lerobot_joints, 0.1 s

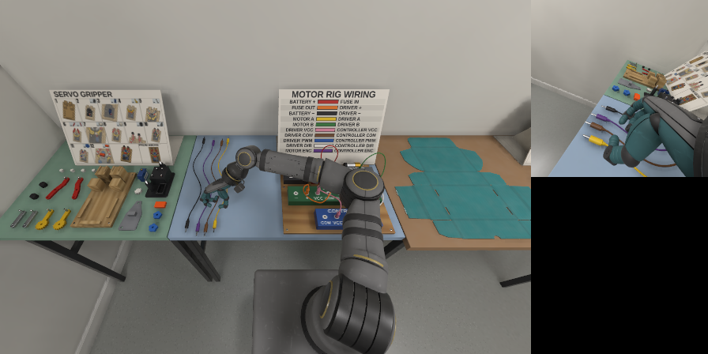R joints 24 87 85 94 -53 54 -15, 373 325 77, -43 6 -90, 15 99 0, 13, tips 14 22 90, 14 57 91, 5 37 62. Torso joints 555. Base. Head 0 52. Camera 15 159 700, 62 0 -79, 0 -100 0
{"j1.pos": 23.9, "j2.pos": 87.0, "j3.pos": 85.2, "j4.pos": 94.4, "j5.pos": -53.3, "j6.pos": 54.3, "j7.pos": -15.2, "grip.pos": 16, "thumb_x.pos": 14.1, "thumb_y.pos": 21.7, "thumb_z.pos": 90.4, "index_x.pos": 14.2, "index_y.pos": 57.2, "index_z.pos": 91.3, "middle_x.pos": 5.1, "middle_y.pos": 36.6, "middle_z.pos": 62.3, "t1.pos": 555.1, "forward.pos": 0.0, "left.pos": 0.0, "turn_left.pos": 0.0, "pan.pos": 0.0, "tilt.pos": 52.0}

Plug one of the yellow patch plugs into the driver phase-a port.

{"j1.pos": 17.5, "j2.pos": 96.4, "j3.pos": 82.7, "j4.pos": 84.0, "j5.pos": -51.5, "j6.pos": 60.3, "j7.pos": -26.3, "grip.pos": 16, "thumb_x.pos": 13.5, "thumb_y.pos": 21.4, "thumb_z.pos": 89.8, "index_x.pos": 14.1, "index_y.pos": 57.2, "index_z.pos": 91.3, "middle_x.pos": 5.0, "middle_y.pos": 36.6, "middle_z.pos": 62.2, "t1.pos": 555.4, "forward.pos": 0.0, "left.pos": 0.0, "turn_left.pos": 0.0, "pan.pos": -0.1, "tilt.pos": 52.0}
